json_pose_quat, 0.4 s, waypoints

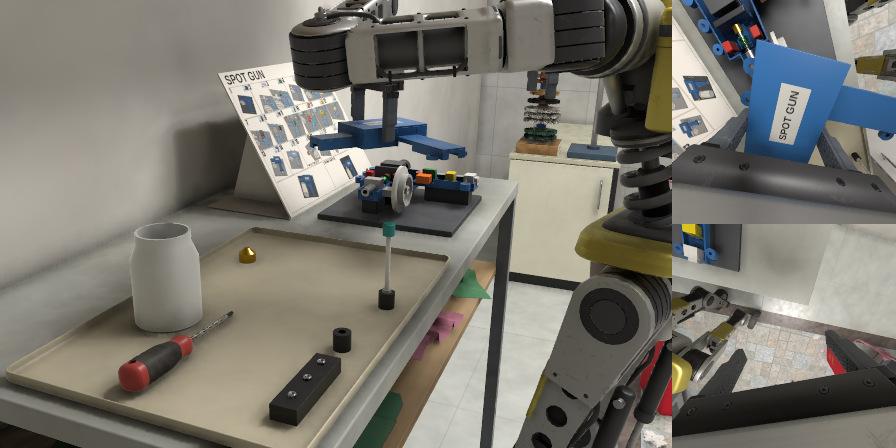R 330 -309 221, 0 0 -100, 71 -71 0, 110. L 409 153 181, -1 1 -100, -95 30 1, 86. Base. Camera -328 1050 391, 64 -70 -31, -74 -68 1
{"right": {"position": [0.330, -0.309, 0.221], "rotation": [0.001, 0.924, 0.381, 0.000], "gripper": 0.110}, "left": {"position": [0.409, 0.153, 0.181], "rotation": [0.000, 0.591, -0.807, -0.004], "gripper": 0.086}, "base": [0.000, 0.000, 0.000]}

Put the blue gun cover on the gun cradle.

{"right": {"rotation": [0.001, 0.924, 0.382, 0.000]}, "left": {"position": [0.460, 0.053, 0.146], "rotation": [0.000, 0.761, -0.649, 0.001], "gripper": 0.079}}
